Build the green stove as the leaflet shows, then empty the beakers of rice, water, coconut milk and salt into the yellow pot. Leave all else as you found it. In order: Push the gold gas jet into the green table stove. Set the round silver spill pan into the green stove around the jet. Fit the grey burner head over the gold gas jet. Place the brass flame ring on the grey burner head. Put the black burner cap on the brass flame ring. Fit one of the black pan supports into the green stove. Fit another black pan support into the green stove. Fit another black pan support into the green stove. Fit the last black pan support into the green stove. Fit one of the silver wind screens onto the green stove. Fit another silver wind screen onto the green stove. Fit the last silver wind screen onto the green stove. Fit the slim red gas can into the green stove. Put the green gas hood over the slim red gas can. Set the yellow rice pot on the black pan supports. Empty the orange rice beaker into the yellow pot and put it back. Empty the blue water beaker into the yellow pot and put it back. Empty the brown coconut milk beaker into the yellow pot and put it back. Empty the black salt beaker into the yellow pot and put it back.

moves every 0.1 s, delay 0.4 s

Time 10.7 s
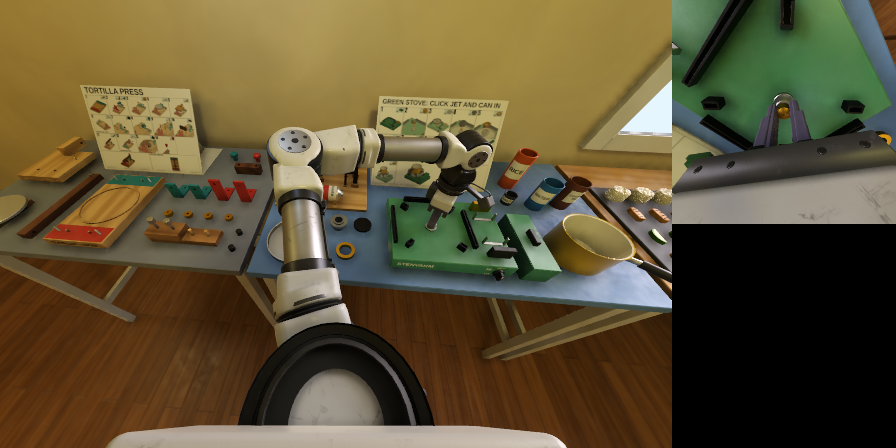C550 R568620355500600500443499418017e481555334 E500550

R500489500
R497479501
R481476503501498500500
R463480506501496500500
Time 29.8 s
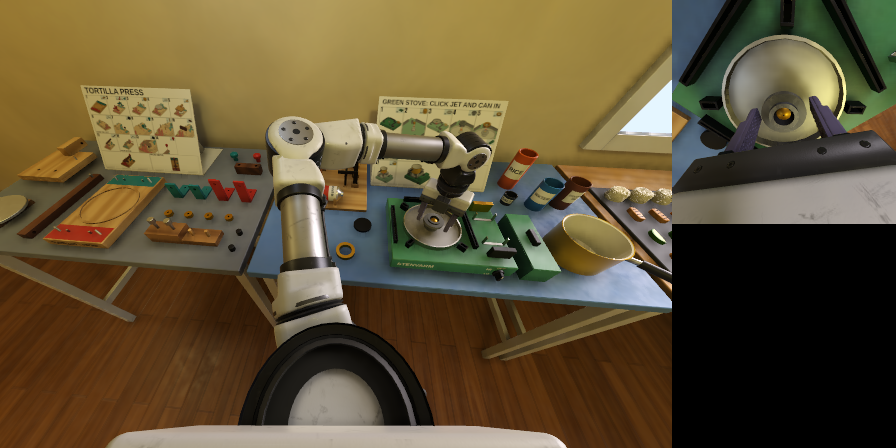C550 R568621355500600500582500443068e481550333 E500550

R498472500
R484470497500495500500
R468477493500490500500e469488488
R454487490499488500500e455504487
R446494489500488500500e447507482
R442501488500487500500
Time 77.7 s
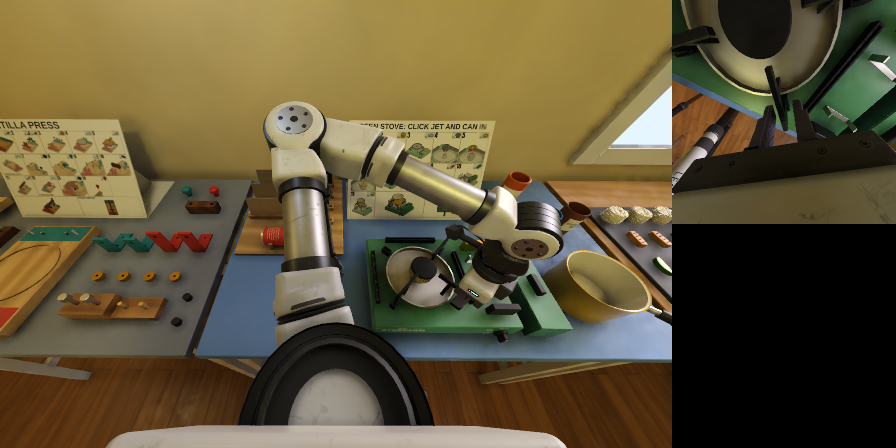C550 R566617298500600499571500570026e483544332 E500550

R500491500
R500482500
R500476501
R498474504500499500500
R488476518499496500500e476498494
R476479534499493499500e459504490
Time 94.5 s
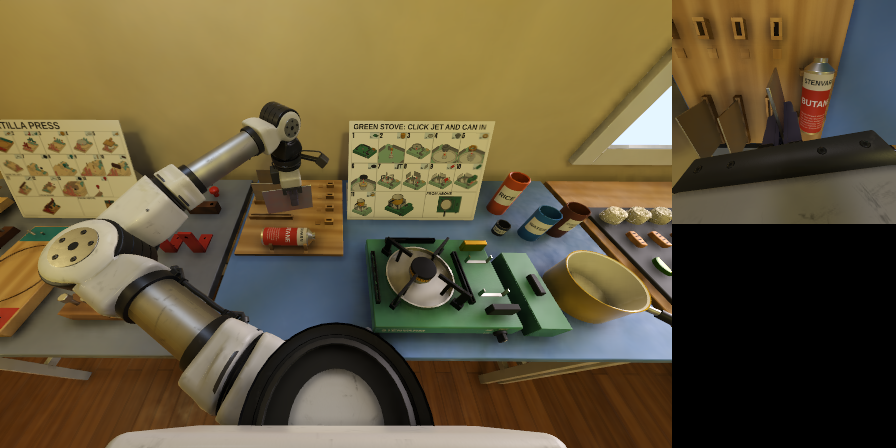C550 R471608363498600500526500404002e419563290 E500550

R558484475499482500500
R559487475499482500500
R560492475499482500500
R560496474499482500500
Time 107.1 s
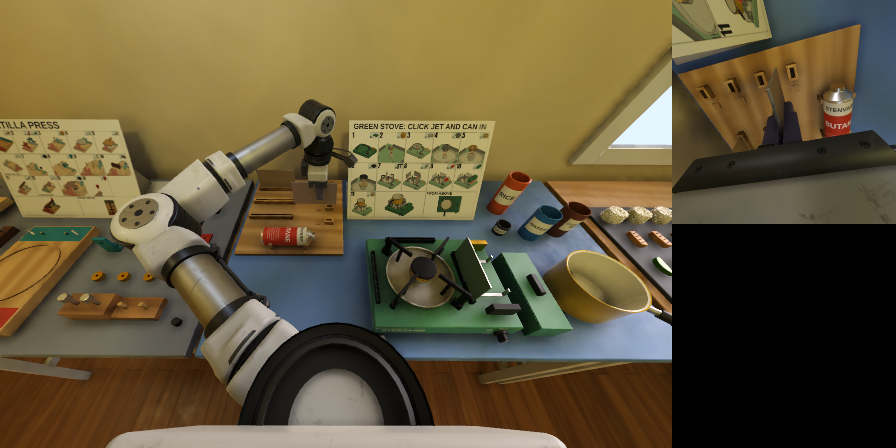C550 R489611371497600500499500400002e429566305 E500550

R558499473500500501500
R558499473
R558500473499500501500
R556500474
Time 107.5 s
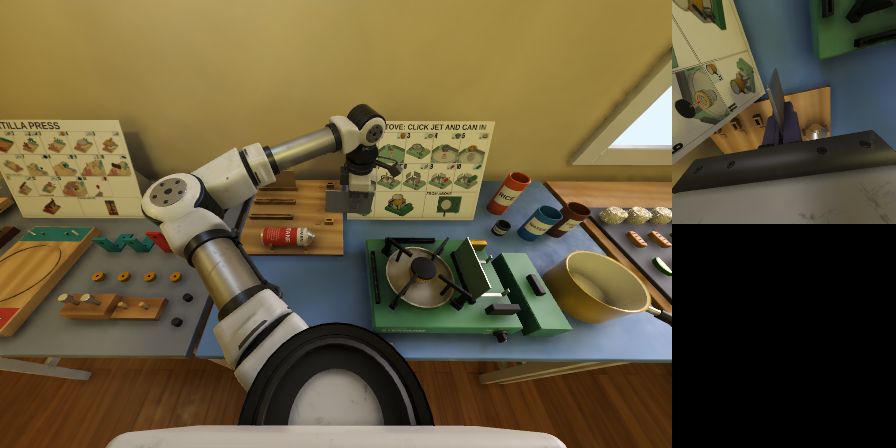C550 R513610360496600500499500400002e437563313 E500550

R550500477
R542500481500500500500
R525504488
R509508496500500500500
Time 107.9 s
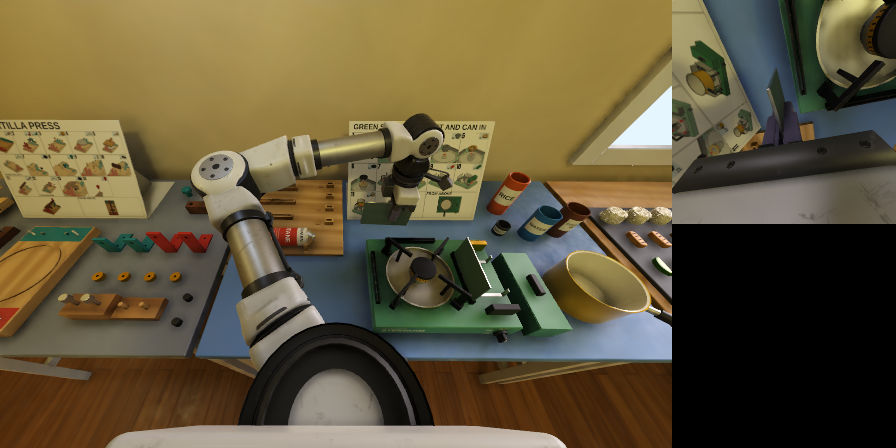C550 R538610349494600500499500400002e452560324 E500550

R500507500
hold
hold
hold
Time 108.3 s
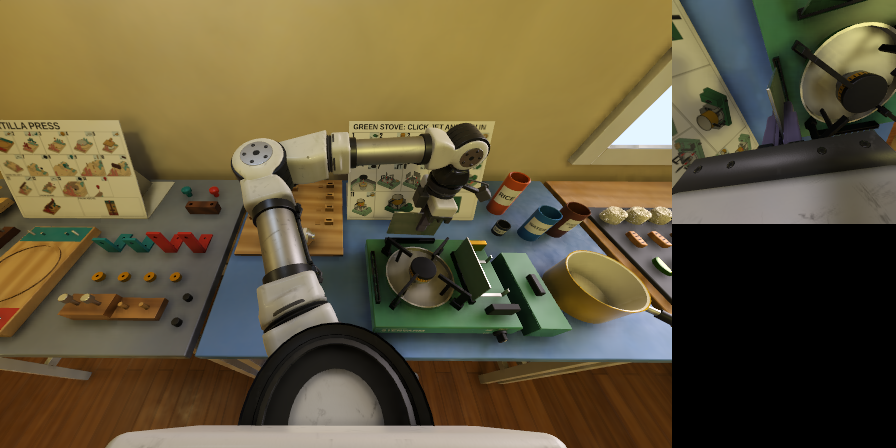C550 R552610342493600500499500400002e467558331 E500550

R500501500
R500502499
R500502499
R500502499
R500502500
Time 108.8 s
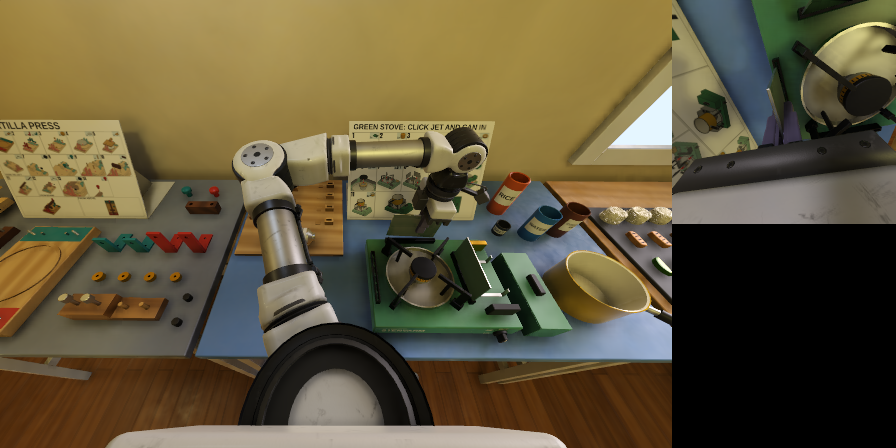C550 R552612342493600500500500400002e467559331 E500550

hold
hold
hold
R500502500
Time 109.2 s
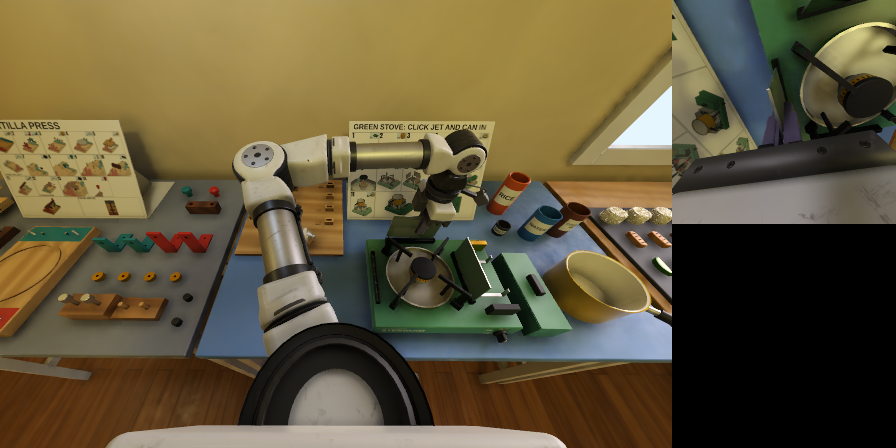C550 R552613342493600500500500400002e467560331 E500550

R500505500501499500500
hold
hold
R500500500
hold
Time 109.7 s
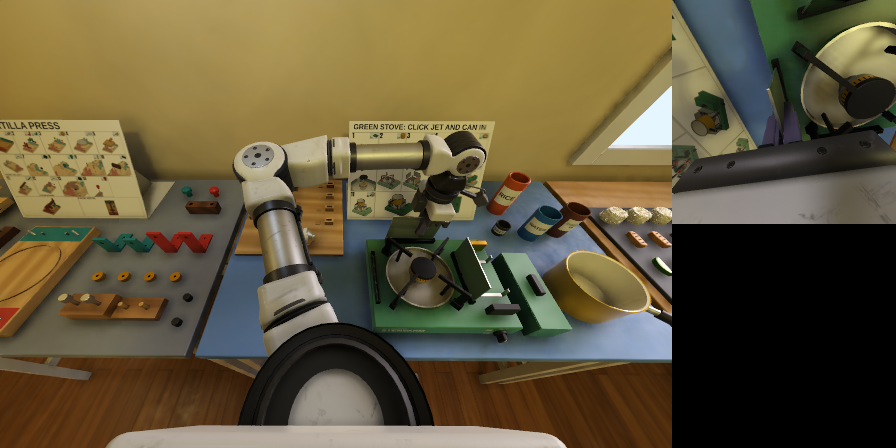C550 R552614342493600500500500400002e467560331 E500550

hold
R502501500
R504503500499501499500
R504506500499501498500
R501507500500500496500
R499508500500500496500
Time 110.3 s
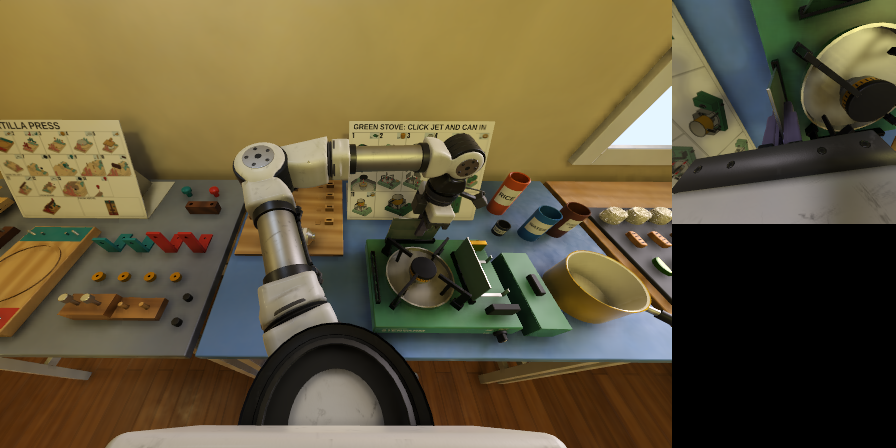C550 R553615342493600501500501400002e467560331 E500550

R499508500500500496500
hold
hold
R500501500
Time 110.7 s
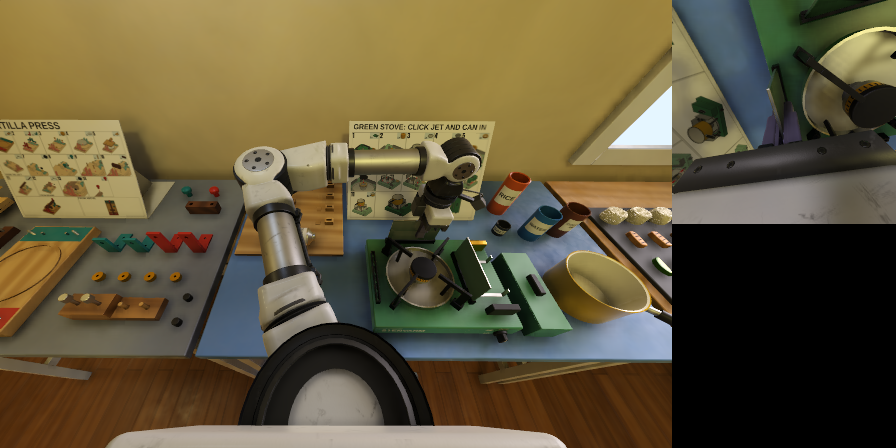C550 R553618342497600500500500400002e466562331 E500550

hold
R500501500500500499534
hold
hold
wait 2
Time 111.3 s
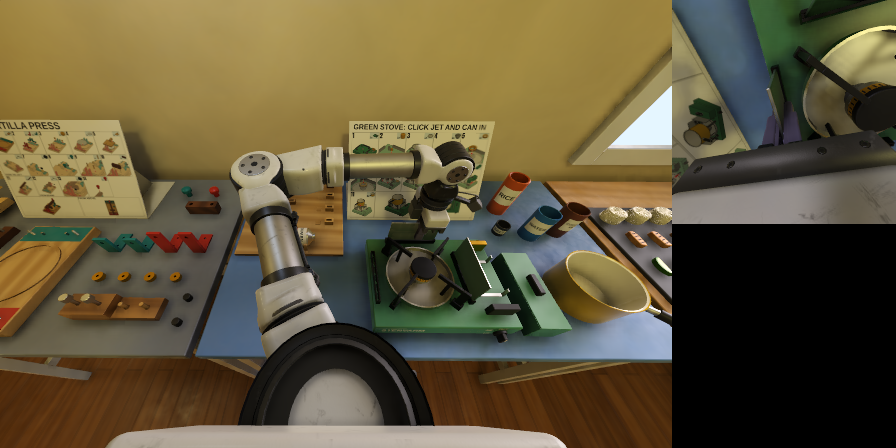C550 R553619342499600500500500400002e464564331 E500550

hold
hold
hold
hold
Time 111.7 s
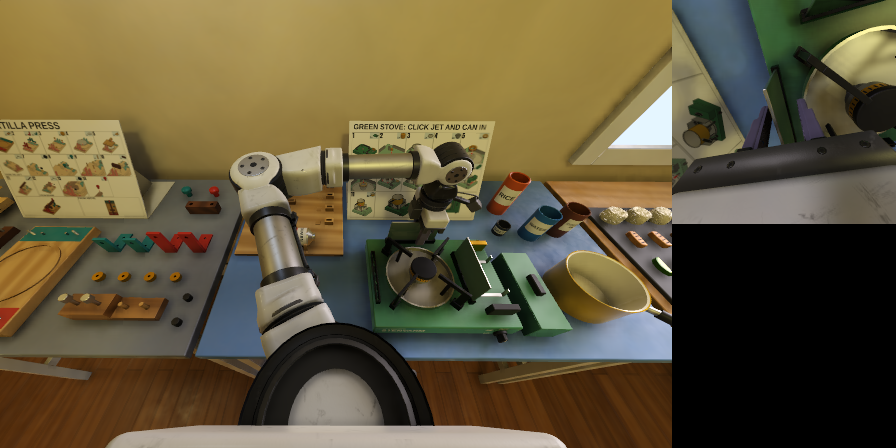C550 R553619342500600500500500400036e464564331 E500550

R500492500
R500483500
R499476500
R499473500e503490499
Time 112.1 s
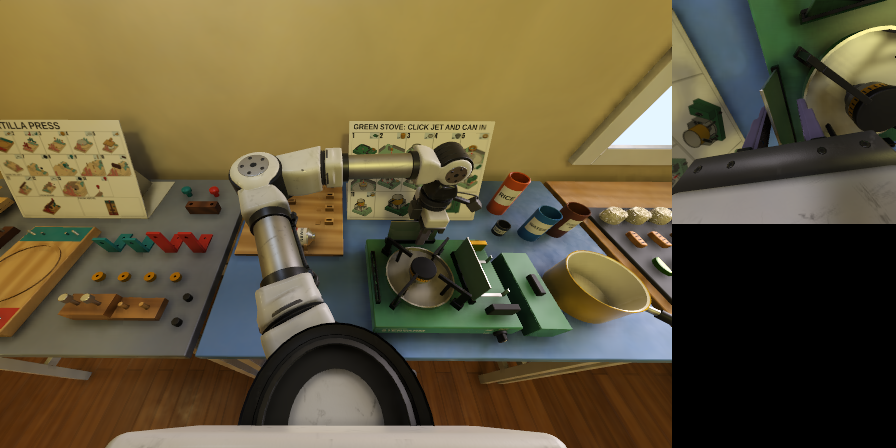C550 R553619342500600500500500400036e464564331 E500550

R500471501
R497470502
R483473511
R466479522
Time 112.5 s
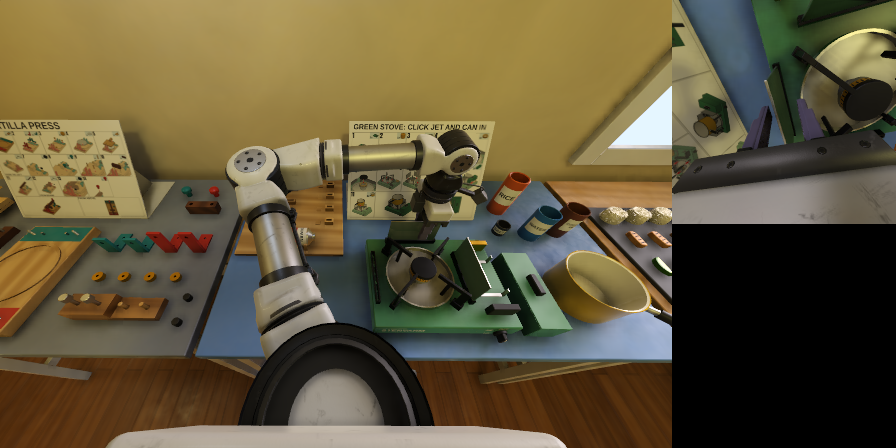C550 R553612342500600500500500400036e464561330 E500550

R452487531
R446494536e465492478
R443498537500500501500e468490477
R443499537e471497479
